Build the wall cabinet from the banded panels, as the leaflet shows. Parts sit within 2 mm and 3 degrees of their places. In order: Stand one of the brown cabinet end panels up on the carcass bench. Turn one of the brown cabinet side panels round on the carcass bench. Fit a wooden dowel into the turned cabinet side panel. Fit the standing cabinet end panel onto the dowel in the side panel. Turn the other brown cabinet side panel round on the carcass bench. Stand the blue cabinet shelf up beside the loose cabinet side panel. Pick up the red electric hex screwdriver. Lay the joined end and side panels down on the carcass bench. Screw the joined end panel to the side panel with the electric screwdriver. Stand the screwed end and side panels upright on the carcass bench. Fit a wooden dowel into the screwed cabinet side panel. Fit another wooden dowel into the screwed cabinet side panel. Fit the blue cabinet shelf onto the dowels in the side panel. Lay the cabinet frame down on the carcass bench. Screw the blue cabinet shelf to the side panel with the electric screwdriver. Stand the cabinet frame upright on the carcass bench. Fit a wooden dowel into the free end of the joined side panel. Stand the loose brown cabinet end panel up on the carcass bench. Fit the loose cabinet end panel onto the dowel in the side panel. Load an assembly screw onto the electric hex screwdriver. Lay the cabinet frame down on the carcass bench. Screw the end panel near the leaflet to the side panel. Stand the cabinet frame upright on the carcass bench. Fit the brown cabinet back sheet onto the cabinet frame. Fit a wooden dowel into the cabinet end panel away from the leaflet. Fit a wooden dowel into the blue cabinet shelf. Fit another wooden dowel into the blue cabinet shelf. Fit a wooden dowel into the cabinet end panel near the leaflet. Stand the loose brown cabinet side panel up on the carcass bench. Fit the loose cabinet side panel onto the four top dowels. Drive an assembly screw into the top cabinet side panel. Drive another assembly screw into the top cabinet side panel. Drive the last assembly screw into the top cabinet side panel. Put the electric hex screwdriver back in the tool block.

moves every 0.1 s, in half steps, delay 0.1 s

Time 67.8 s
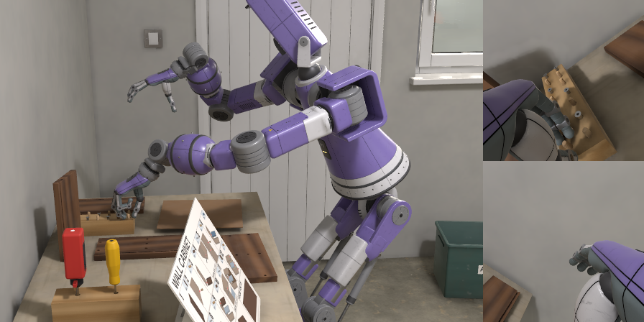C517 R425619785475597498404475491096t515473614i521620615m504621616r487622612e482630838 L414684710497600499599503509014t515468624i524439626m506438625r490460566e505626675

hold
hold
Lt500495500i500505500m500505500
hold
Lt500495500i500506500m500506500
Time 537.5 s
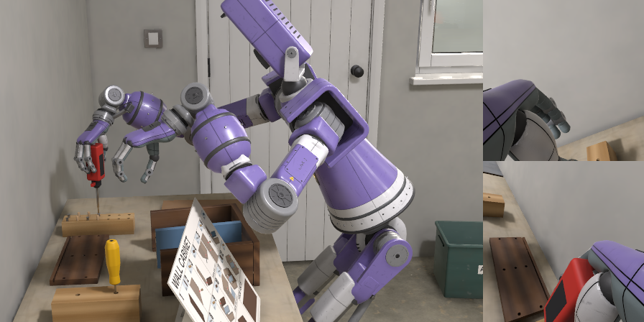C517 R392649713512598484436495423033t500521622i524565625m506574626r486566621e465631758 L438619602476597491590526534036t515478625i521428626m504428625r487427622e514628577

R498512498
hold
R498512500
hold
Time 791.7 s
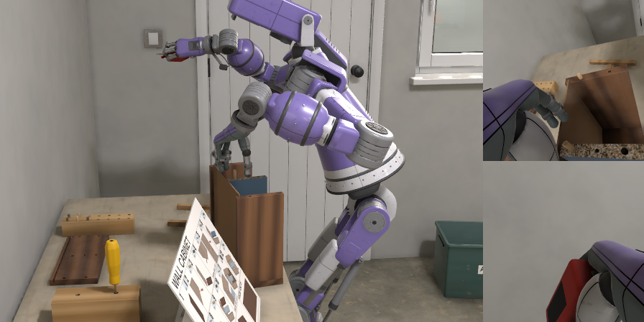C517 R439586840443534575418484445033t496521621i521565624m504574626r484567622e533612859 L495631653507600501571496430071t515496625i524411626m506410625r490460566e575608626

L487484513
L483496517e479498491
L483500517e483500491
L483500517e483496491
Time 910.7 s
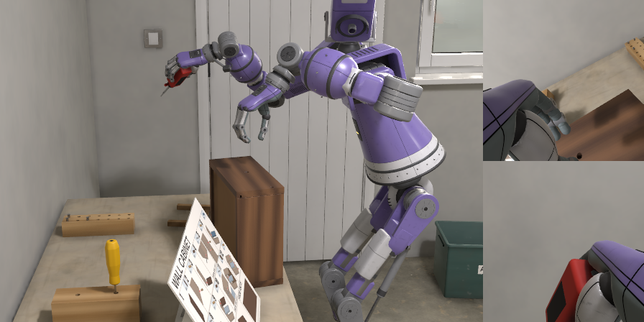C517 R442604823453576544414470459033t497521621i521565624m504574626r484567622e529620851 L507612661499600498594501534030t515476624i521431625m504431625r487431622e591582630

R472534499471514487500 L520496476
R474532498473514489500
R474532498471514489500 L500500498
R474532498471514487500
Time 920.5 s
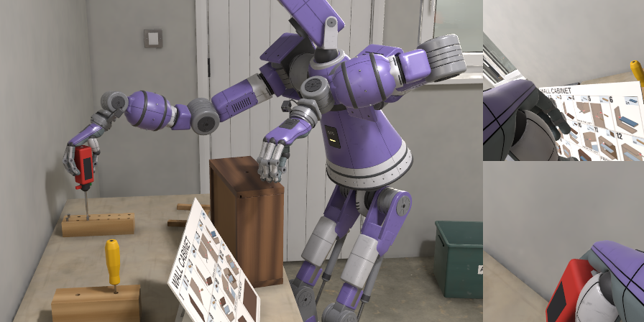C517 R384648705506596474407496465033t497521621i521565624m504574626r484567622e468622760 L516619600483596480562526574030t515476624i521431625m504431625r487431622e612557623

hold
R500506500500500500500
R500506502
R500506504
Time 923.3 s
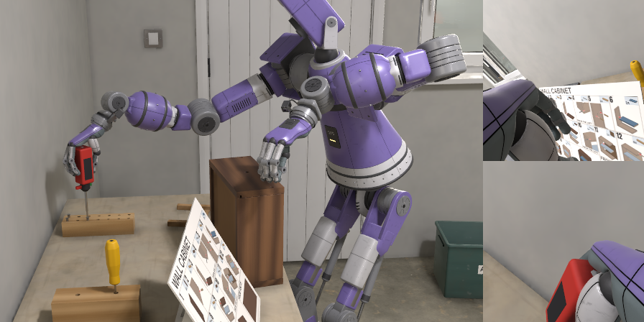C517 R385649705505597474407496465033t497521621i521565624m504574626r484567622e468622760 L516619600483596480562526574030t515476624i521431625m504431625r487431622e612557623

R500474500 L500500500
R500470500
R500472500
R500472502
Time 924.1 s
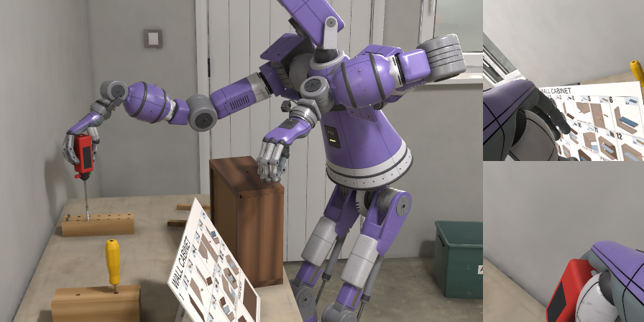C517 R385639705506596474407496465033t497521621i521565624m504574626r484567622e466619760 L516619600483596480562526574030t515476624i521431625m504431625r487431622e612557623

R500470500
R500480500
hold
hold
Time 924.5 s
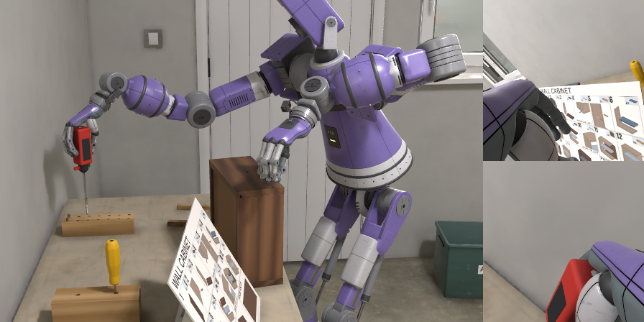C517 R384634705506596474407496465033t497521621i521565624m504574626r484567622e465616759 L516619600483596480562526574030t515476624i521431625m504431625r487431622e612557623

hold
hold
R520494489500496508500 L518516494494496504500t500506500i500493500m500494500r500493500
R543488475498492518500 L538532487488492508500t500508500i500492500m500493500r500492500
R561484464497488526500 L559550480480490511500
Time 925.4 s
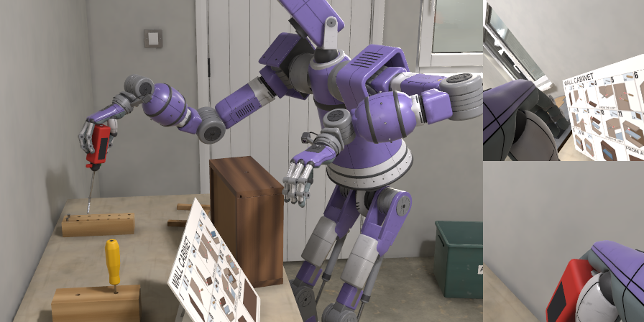C517 R400630695485594471415473455033t497521621i521565624m504574626r484567622e473631764 L531632593476588459549547573045t515483624i521423625m504424625r487423622e629583623

R571478460495480530500 L570560494469490521500e576634592
R563474468497476526500 L549546519471500523500e560600594
R555474475501472522500 L531532541471510523500e550578593
R538470487504470518500 L510510560475518521500e538554583
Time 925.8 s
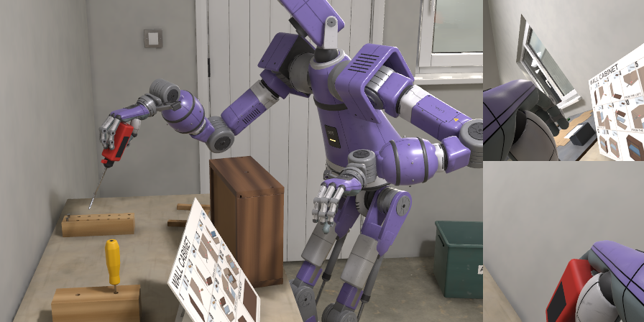C517 R415625686469588465432454443033t497521621i521565624m504574626r484567622e479639767 L545645593465572440536569563045t515483624i521423625m504424625r487423622e645614642

R528468495506466514500 L496500572479524521500e530544577
R518466504510464508500 L486494578481526522500e522536567
R512464510512464504500 L484490578481528522500e514528558
R510464512512466504500 L484488576481528522500e511518544
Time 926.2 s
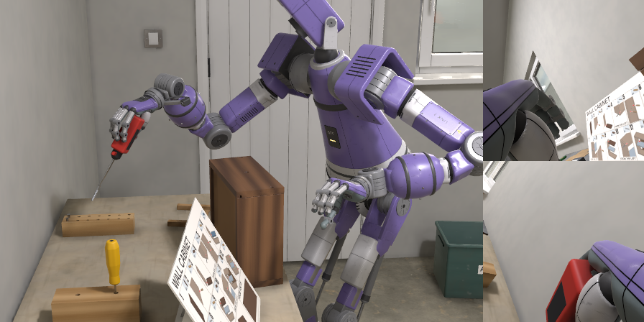C517 R421619685469587461454450427033t497521621i521565624m504574626r484567622e476636772 L544645607445554437532584545045t515483624i521423625m504424625r487423622e652625659

R514464510510466504500 L484492578481528520500e505510526
R522460507510464504500 L482490578481528520500e500502504
R534456505508464504500 L482490578481528522500e495494478
R546454501508464504500 L482490576481528522500e487496468
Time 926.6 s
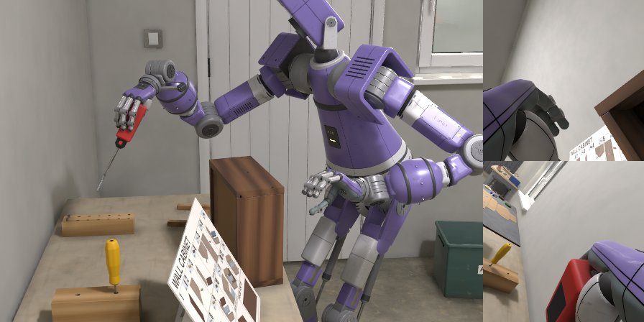C517 R425611687476589461477456413033t497521621i521565624m504574626r484567622e470627774 L540642625426536444525593527045t515483624i521423625m504424625r487423622e654627665

R558452498506464506500 L482490576481530522500
R570448494504464506500 L484490576479530521500
R580448492504466506500 L482490574481528522500
R586444490504466504500 L472488567481526520500
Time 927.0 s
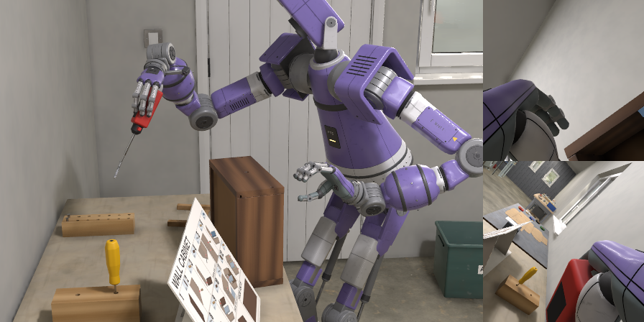C517 R438601686483590459503459409033t497521621i521565624m504574626r484567622e466621772 L536639642411516457514599509045t515483624i521423625m504424625r487423622e651628660

R590442492506466502500 L464490557484524518500
R590446494510470498500 L459494527490516510500
R594448497514474494500 L460496503
R592452500520480489500 L476500493498502500500
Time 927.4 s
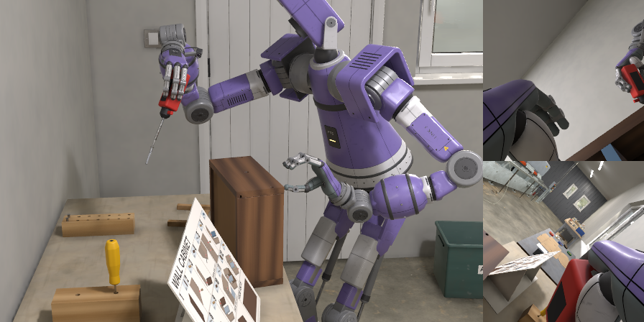C517 R458589685491592461527464411033t497521621i521565624m504574626r484567622e463613765 L528637655404501471502600497045t515483624i521423625m504424625r487423622e643635658

R592454504524484485500 L492500496
R586458506527490481500e491436474
R580464508529496479500e490428492
R578466510531498477500e494432488
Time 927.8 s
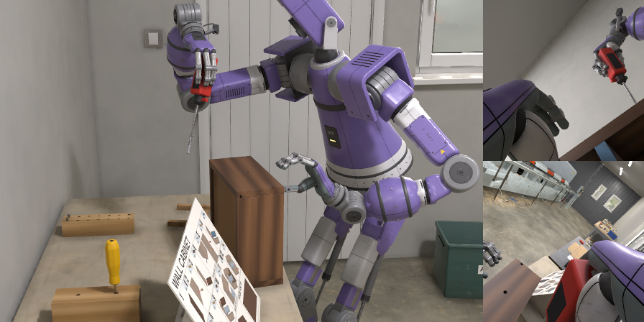C517 R478580686505597477535477409033t497521621i521565624m504574626r484567622e461601757 L525637654404500472502600496045t515483624i521423625m504424625r487423622e641637657

R576470510531498479500e498440484
R572484508529498481500e500454488
R562504508522498483500e500480494
R538522505514498488500
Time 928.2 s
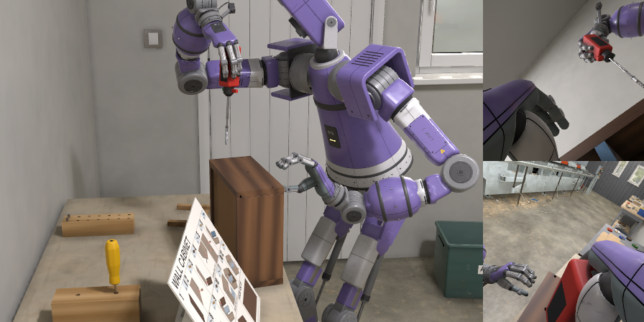C517 R496575689520598500535493406033t497521621i521565624m504574626r484567622e461587754 L525637654404500472502600496045t515483624i521423625m504424625r487423622e641637657

R510530500
R500520498
hold
hold
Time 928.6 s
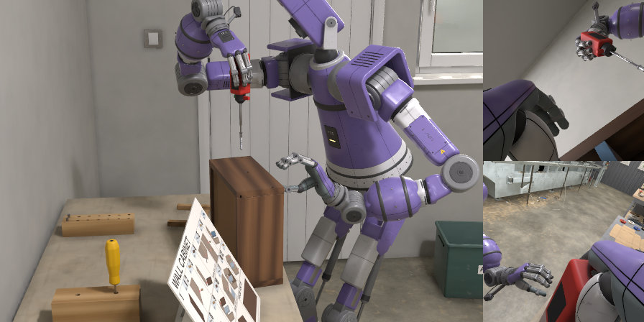C517 R501580690525597507535497406033t497521621i521565624m504574626r484567622e460589754 L525637654404500472502600496045t515483624i521423625m504424625r487423622e641637657

hold
L482500496t500494500i500504500m500504500r500506500
L464500489500502502500e472528505
L452500485i500504500m500504500e464532505
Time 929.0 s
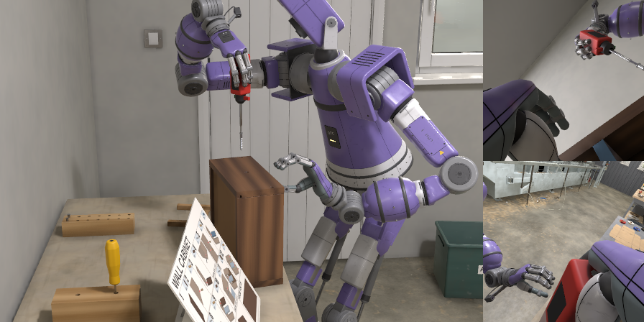C517 R501580690525597506535497406033t497521621i521565624m504574626r484567622e460590754 L522637653404500472501600496040t515480624i521425625m504426625r487426622e640638657

L448500485t500496499m500501500e460530499
L448500485t501485497i500508499m500504499
L448500485t500498500i500501500m500501500
R500498502 L456498489t501491498i500505499m500504499
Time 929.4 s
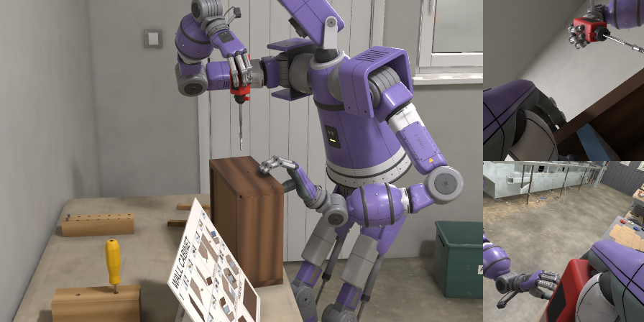C517 R501580690525597506535497406033t497521621i521565624m504574626r484567622e460590754 L511636650404499473500600496025t515470623i521431625m504430624r487429622e631645657

L466500491t499508502i500497501m500499501
R500498500 L482500496
L494500498
hold
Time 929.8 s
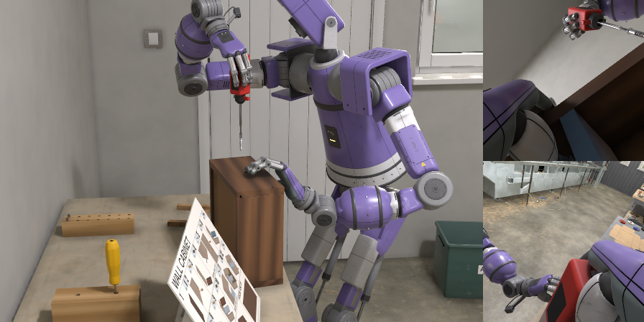C517 R501580690525597506535497406033t497521621i521565624m504574626r484567622e460590754 L505636648404500473501600496031t515476624i521429625m504429625r487429622e624649656

hold
Lt501495500i500503500m500503500r500504500
Lt501493500i500505500m500505500r500506500
Lt500493500i500506500m500505500r500506500
Lt500494500i500506500m500505500r500506499
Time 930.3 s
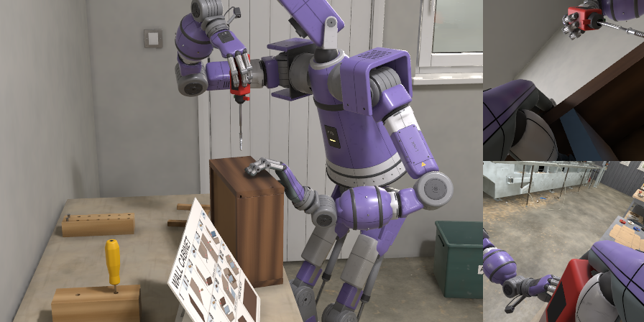C517 R501580690525597506535497406033t497521621i521565624m504574626r484567622e460590754 L505637648404500473501600496024t515472625i521432626m504433625r487433622e624649656

Lt500495500i500506500m500505500r500506500
Lt500495500i500506500m500505500r500506500
Lt500499500i500506500m500505500r500505500
Li500501500m500505500r500506500
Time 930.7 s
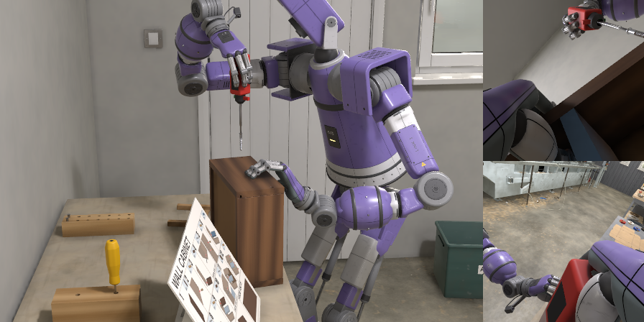C517 R501580690525597506535497406033t497521621i521565624m504574626r484567622e460590754 L505637648404500473501600496014t515467625i521439626m504439626r487440622e624649656

Lt500497499i500503499m500501500r501501499
Lt502481494i499510496m500503498r501503499
Lt503468487i499518493m501507496r501505498
Lt505460479i499523489m501511494r501506498
Lt505461480i499523490r501507497
Lm500511495
Li501523490
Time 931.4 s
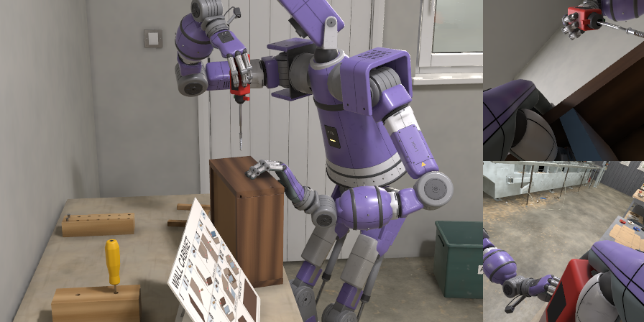C517 R501580690525597506535497406033t497521621i521565624m504574626r484567622e460590754 L505637648404500473501600495010t515465624i519441625m504441625r488442622e624649656

hold
hold
R500506500
R500516500500502498500
R498518498
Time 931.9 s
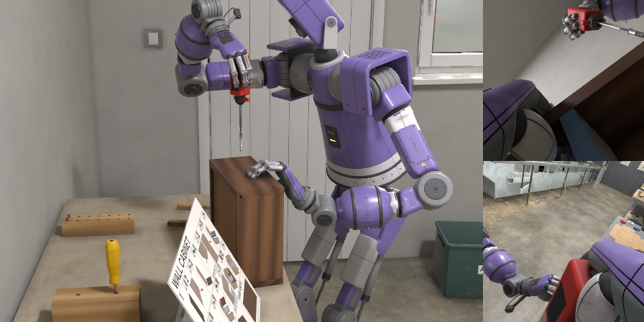C517 R501581690525597506535497406033t497521621i521565624m504574626r484567622e460590755 L505637648404500473501600495010t515465625i518441625m504441625r488442622e624649656

R498516498
R500512500
R502510500
R502510500
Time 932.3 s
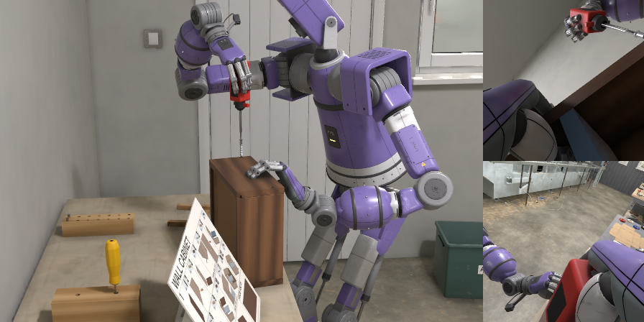C517 R501585690526596506534497406033t497521621i521565624m504574626r484567622e460593756 L505637648404500473501600495010t515465625i518441625m504441625r488442622e624649656

R500512500
R500510500
R502510500
R502510500
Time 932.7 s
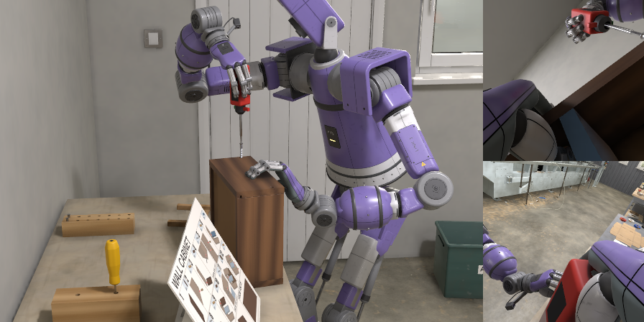C517 R501587690526596506534497406033t497521621i521565624m504574626r484567622e460595757 L505637648404500473501600495010t515465625i518441625m504441625r488442622e624649656

R500510500
hold
hold
hold
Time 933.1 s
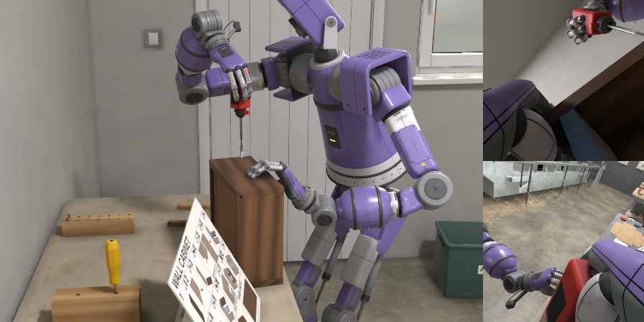C517 R501589690526596506534497406033t497521621i521565624m504574626r484567622e460597758 L505637648404500473501600495010t515465625i518441625m504441625r488442622e624649656

R500500500
R500506500
R500512500
R500516500
R500518500
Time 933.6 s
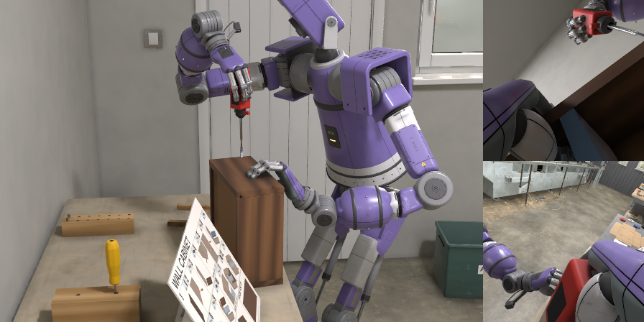C517 R501590690526596505534496406033t497521621i521565624m504574626r485567621e460597758 L505637648404500473501600495010t515465625i518441625m504441625r488442622e624649656

R500520500
Rt523550478m500481492r503492498
R500522500
hold
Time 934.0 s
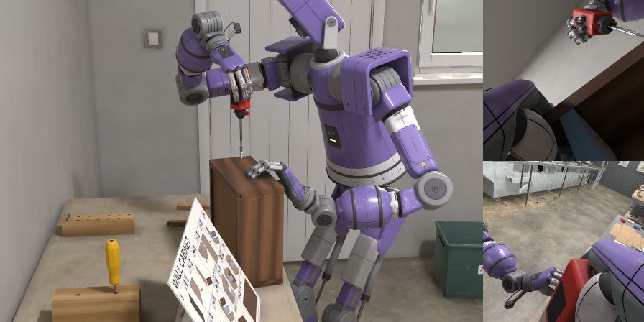C517 R501590690526597505535496406033t498521621i521565624m504573626r485567621e460598758 L505637648404500473501600495010t515465625i518441625m504441625r488442622e624649656

hold
Lt504462480r500506497
R500520500
R500520500
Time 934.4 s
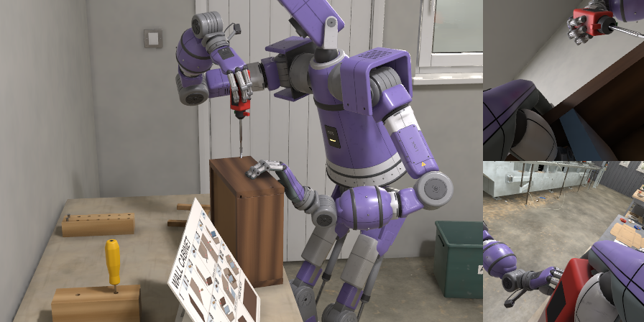C517 R501591690525597505535496406034t498521621i521565624m504573626r485567621e461598758 L505637648404500473501600495010t514465624i518441625m504441625r487442622e624649656

hold
R502520500
hold
R500520500
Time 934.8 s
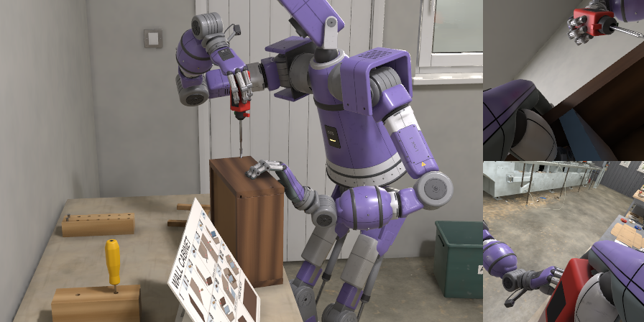C517 R501591690525597505535496407034t498521621i521565624m504573626r485567621e461598758 L505637648404500473501600495010t514465624i518441625m504441625r487441622e624649656

hold
R500520500
hold
R500520500
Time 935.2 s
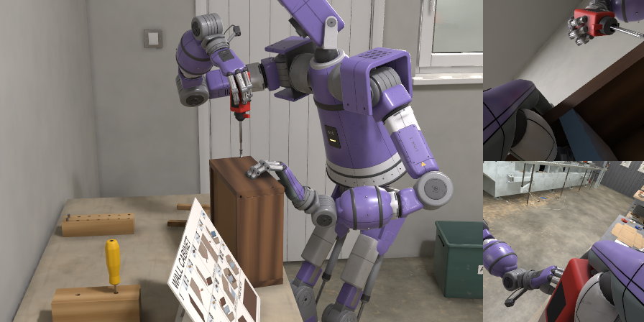C517 R501592690525597505536496407033t498521621i521565624m504574626r485567621e461599758 L505637648404500473501600495010t514465624i518441625m504441625r487441622e624649656

hold
R500520500
hold
R500520500
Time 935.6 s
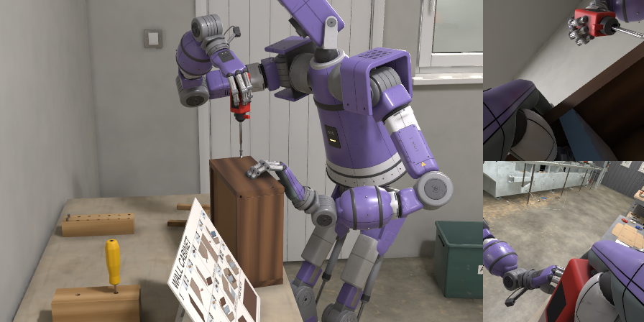C517 R501593690525597505536496407033t498521621i521565624m504574626r485567621e461599759 L505637648404500473501600495010t514465624i518441625m504441625r487441621e624649656

hold
R500520500
R500520500
R500520500
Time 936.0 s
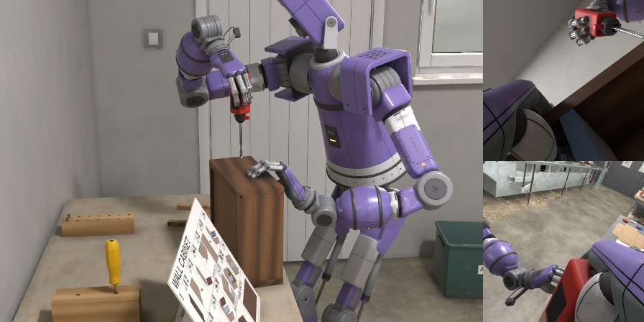C517 R501593690525597505536496407033t497521621i521565624m504574626r485567621e461600759 L505637648404500473501600495010t514465624i518441625m504441625r487441621e624649656

R500520498
R500520498
R500520500
hold
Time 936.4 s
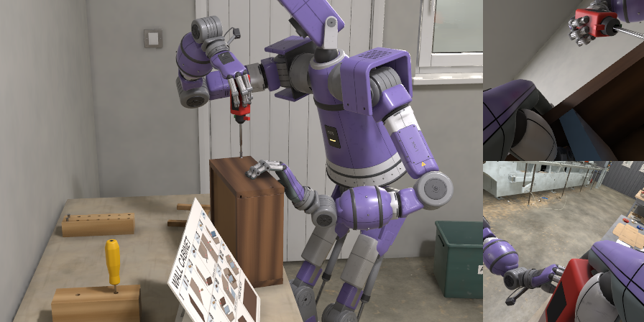C517 R501594690525597506537496407033t497521621i521565624m504574626r485567621e461600759 L505637648404500473501600495010t514465624i518441625m504441625r487441621e624649656

Li501524489r501505498
hold
Li500522490
Lt503462480i497519492r500505498
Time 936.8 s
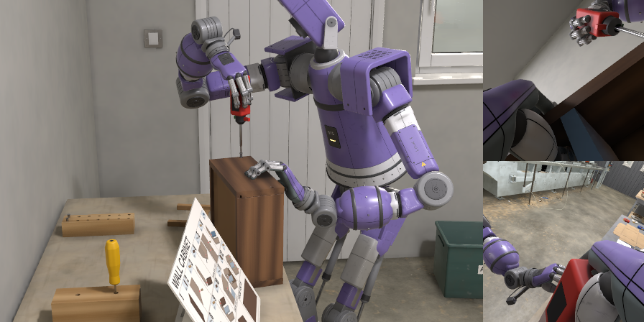C517 R501594690525597506537496407033t497521621i521565624m505574626r485567622e461600759 L505637648404500473501600496010t516465625i523441626m504441625r487441621e624649656

hold
Li499521491
R500514500 Li499522490
R500518500 Li497520491
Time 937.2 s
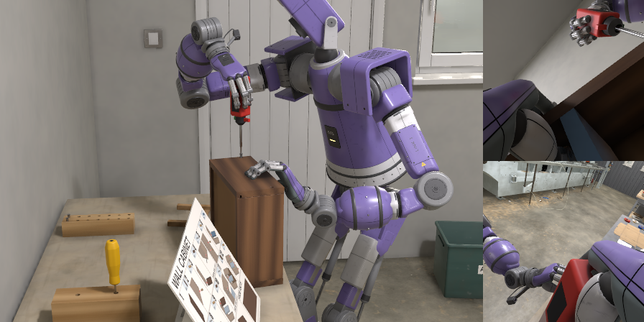C517 R501595690525597506537496407033t497521621i521565624m505574626r485567622e461601759 L505637648404499473501600496010t515465625i526441626m504441625r486441621e624649656

R500518500 Li492514494m501510495
R498520500 Li492516494
Li498521491
R500520498
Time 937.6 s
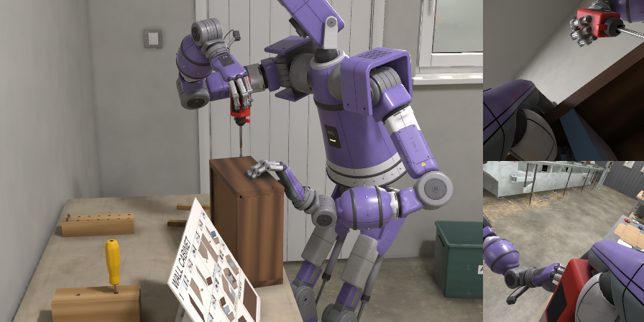C517 R501595690525597506537496407033t497521621i521565624m505574626r485567622e461601759 L505637648404500473501600496010t515465624i523440626m504441625r486441621e624649656

R500520500
R498520500 Li495519492
R498520500
R498520500
